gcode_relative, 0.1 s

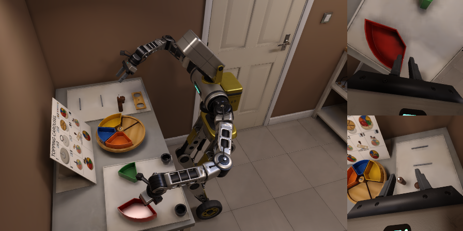R 512 -284 236, 71 9 -70, 13 -99 0, 52. L 481 484 88, 11 -25 -96, -91 -41 0, 19. Base. Camera 579 1116 1188, -21 -71 -68, -97 26 3

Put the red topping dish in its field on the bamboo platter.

T2 G91 G1 X-0.4 Y0.9 Z-0.6
